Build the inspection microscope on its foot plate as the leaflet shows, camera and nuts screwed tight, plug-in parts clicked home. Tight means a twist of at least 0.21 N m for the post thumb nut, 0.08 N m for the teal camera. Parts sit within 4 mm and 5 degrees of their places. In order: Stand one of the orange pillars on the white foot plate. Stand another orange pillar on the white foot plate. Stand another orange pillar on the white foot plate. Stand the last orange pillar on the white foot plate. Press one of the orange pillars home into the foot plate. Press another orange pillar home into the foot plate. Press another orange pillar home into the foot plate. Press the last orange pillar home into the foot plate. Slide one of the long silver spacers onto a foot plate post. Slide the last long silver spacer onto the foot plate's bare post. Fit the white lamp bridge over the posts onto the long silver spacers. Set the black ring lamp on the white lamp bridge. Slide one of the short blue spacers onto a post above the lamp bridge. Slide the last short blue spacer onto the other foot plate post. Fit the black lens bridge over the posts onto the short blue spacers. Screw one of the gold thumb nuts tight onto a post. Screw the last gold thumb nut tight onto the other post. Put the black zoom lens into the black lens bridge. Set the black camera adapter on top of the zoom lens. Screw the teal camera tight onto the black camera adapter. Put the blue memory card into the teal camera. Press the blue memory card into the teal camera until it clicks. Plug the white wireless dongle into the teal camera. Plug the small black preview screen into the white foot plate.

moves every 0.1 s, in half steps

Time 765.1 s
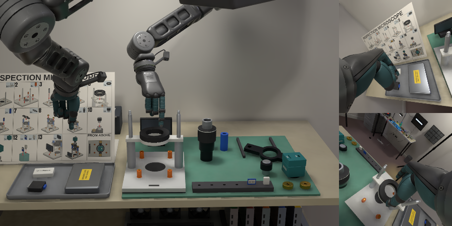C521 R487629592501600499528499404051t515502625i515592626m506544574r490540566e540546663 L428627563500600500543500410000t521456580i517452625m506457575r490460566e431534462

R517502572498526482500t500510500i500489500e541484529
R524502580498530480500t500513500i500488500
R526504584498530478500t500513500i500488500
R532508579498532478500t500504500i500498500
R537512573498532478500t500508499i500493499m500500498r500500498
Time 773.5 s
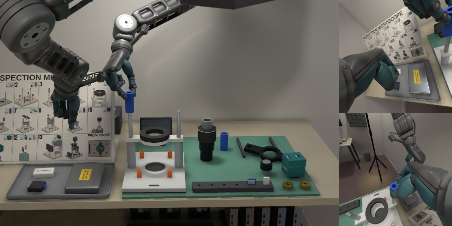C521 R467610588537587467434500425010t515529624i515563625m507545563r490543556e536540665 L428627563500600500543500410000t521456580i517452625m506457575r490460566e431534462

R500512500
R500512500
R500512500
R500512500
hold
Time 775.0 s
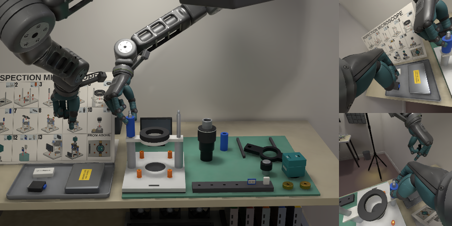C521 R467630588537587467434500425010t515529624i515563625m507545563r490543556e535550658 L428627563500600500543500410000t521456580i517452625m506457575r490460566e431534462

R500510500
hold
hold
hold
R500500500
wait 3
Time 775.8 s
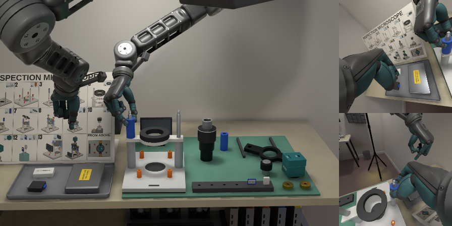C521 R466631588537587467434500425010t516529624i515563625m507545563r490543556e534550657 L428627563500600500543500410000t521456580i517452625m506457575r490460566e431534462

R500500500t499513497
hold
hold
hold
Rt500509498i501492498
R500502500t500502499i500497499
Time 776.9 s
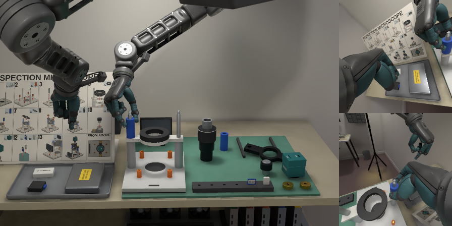C521 R467631588537587467434500425023t515521624i515572625m507545564r490542558e535550657 L428627563500600500543500410000t521456580i517452625m506457575r490460566e431534462

Ri500506500m500500506r500497507
Rm500500506r500499506
Rm500499505
Rm500499505
hold
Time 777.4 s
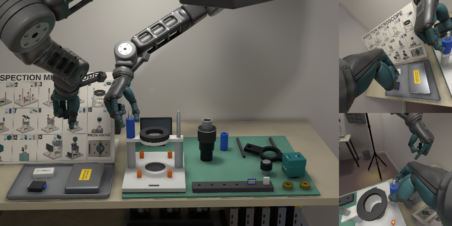C521 R467631588537587467434500425027t515518624i515576625m507544573r490540565e535550657 L428627563500600500543500410000t521456580i517452625m506457575r490460566e431534462

hold
hold
R498494502
R490476510
R486462520
R499462540500496500500
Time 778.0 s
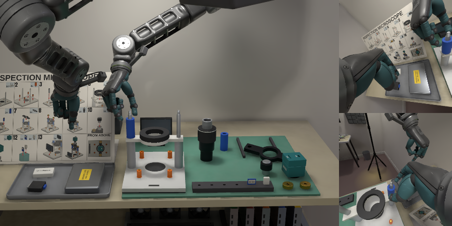C521 R465626591537587468434500424027t515518624i515576625m507544574r490540566e534548659 L428627563500600500543500410000t521456580i517452625m506457575r490460566e431534462

R523476558500492498500
R551500571500488498500e543486533
R569520575500488500500e553492531
R579530574500486500500e557496527
R581532572500486500500e556498523
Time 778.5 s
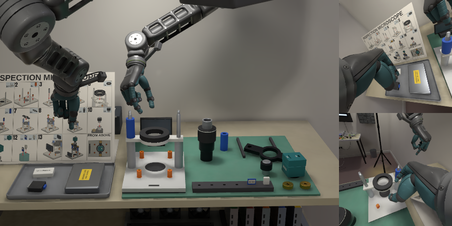C521 R478627607540587471442500419027t515518624i515576625m507544574r490540566e545545666 L428627563500600500543500410000t521456580i517452625m506457575r490460566e431534462

R585532566500486500500e556498521
R589532560500486498500e556496519
R595532552500486498500e556494517
R599532546500484500500e556492515
R603532538500484500500
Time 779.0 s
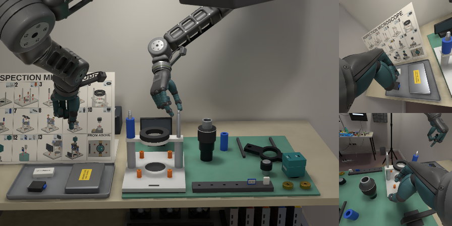C521 R501635622543587477452500412027t515518624i515576625m507544574r490540566e560544671 L428627563500600500543500410000t521456580i517452625m506457575r490460566e431534462

R605532530500486498500
R606530524500486498500
R606532520500486500500
R600534516500488500500
R588536512500490500500e536496499
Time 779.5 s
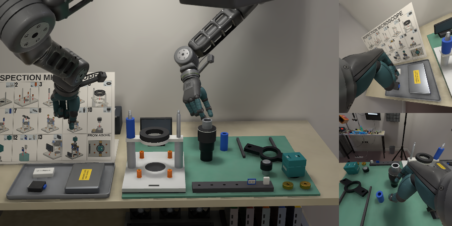C521 R531644629546587482464500407027t515518624i515576625m507544574r490540566e575543672 L428627563500600500543500410000t521456580i517452625m506457575r490460566e431534462

R560536503e516502498
R532534499
R512522496
R504510498
R500502500
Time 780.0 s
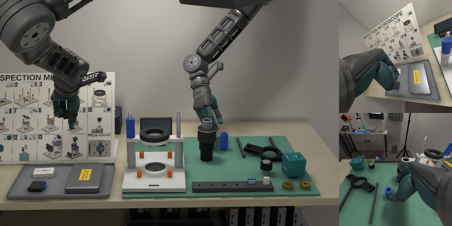C521 R537650629547587483466500406027t515518624i515576625m507544574r490540566e578544671 L428627563500600500543500410000t521456580i517452625m506457575r490460566e431534462

hold
hold
R508512498500498500500
R514526498
R518534494
R518534494
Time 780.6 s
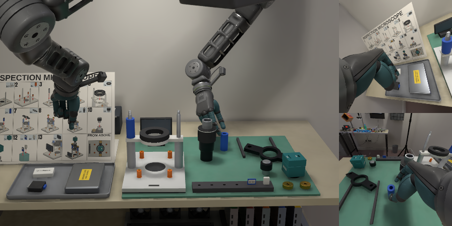C521 R540655628547587483466500406027t515518624i515576625m507544574r490540566e577546670 L428627563500600500543500410000t521456580i517452625m506457575r490460566e431534462

R516528496
R512524496
R506514498500500500500
hold
hold
hold
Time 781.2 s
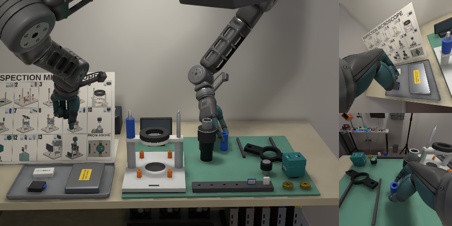C521 R542659627547587483466500406027t515518624i515576625m507544574r490540566e577549668 L428627563500600500543500410000t521456580i517452625m506457575r490460566e431534462

Rt500505500i500495500
hold
Rt500505500i500495500
Rt500504500i500495500
Rt500504500i500495500
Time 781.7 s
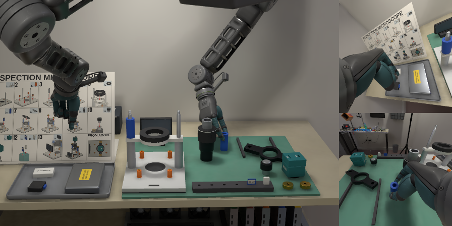C521 R542659627547587483466500406018t515524624i515569625m507544574r490540566e577549668 L428627563500600500543500410000t521456580i517452625m506457575r490460566e431534462

Rt500504500i500495500
Rt500504500i500495500
Rt500504500i500495500
Rt500504500i500495500
Rt500502499i500497499
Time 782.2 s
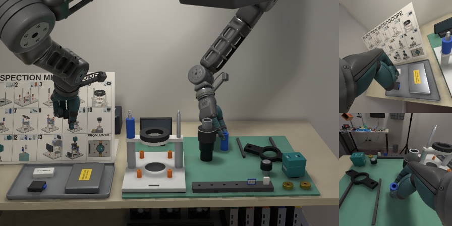C521 R542659627547587483466500406012t515527625i515564626m507544574r490540566e577549668 L428627563500600500543500410000t521456580i517452625m506457575r490460566e431534462

Rt500507498i501493498m500500498r500500499
Rt501512496i502489496m500500497r500500497
Rt501513496i502488496
Rt502513497i502488496m500500497r500500497
R500488498m500500497r500500497
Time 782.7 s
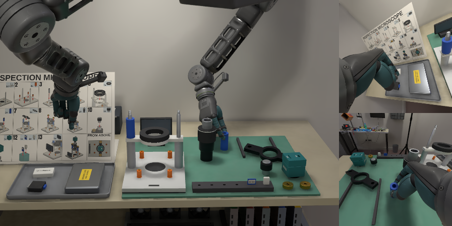C521 R542659627547587483466500406010t515528624i516563625m507544571r490540562e577549668 L428627563500600500543500410000t521456580i517452625m506457575r490460566e431534462

R498468498m500500497
R494444496m500500497r500500497
R488424490500498500500
R480408480500496500500m500500497r500501497e515454526
R476398476500494500500e511452526
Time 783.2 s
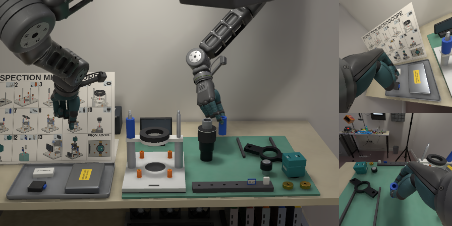C521 R539642624547587485468501405010t515529624i516563625m507544566r490541558e581541673 L428627563500600500543500410000t521456580i517452625m506457575r490460566e431534462

R475396474500494500500m500500497e510454522
R477396474498494498500m500500497r500501499e510460518
R475396474498496498500e506462516
R473396475500496500500
R469400469500494500500m500501499r500501499
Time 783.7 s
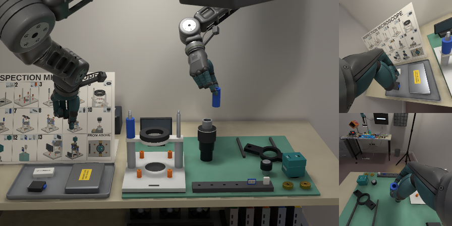C521 R533615617548587487473501404010t515529624i516563625m507544563r490542557e584530677 L428627563500600500543500410000t521456580i517452625m506457575r490460566e431534462

R459412457498494498500
R443436443498494498500
R431464431500494500500
R426486421500494500500e402532490
R422496419500496500500e394534482
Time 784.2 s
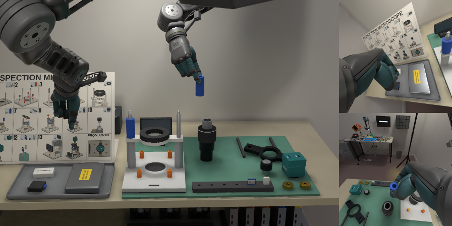C521 R517603601549587490478501402010t515529624i516563625m507545563r490543556e569533678 L428627563500600500543500410000t521456580i517452625m506457575r490460566e431534462

R424500423498496500500e397534474
R427500425498496500500e405532468
R443506441500496500500
R465518465
R488524486
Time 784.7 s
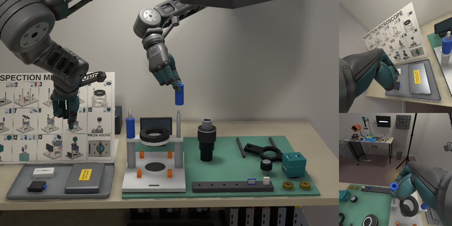C521 R503605587550586491481501402010t515529624i516563625m507545563r490543556e547540670 L428627563500600500543500410000t521456580i517452625m506457575r490460566e431534462

R498516496
hold
hold
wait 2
R498500500500500502500
R498504500502500502500
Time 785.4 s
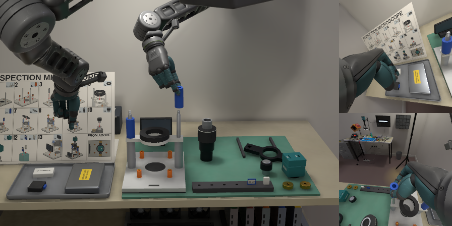C521 R503607587549587491481500402010t515529624i516563625m507545563r490543556e547541670 L428627563500600500543500410000t521456580i517452625m506457575r490460566e431534462

R498508500502500502500
R500510500
R500512500
R500512500
R498512498
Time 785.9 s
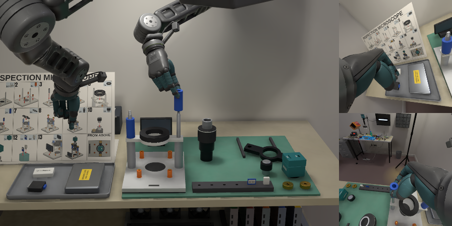C521 R503609587548587492481501402010t515529624i516563625m507545563r490543556e547542669 L428627563500600500543500410000t521456580i517452625m506457575r490460566e431534462

R500512500
R500512500
R500512500
R500512500
R500512500
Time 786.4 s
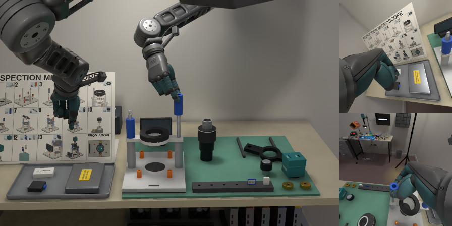C521 R502612587549587492481501402010t515529624i516563625m507545563r490543556e546543668 L428627563500600500543500410000t521456580i517452625m506457575r490460566e431534462

R500512500
hold
hold
hold
R500522500
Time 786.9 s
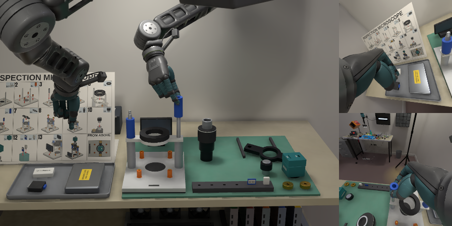C521 R502614587548587492481501402010t515529624i516563625m507545563r490543556e546544668 L428627563500600500543500410000t521456580i517452625m506457575r490460566e431534462

R500544502
R502560500e494520484
R500562500
R500552500
R500536500
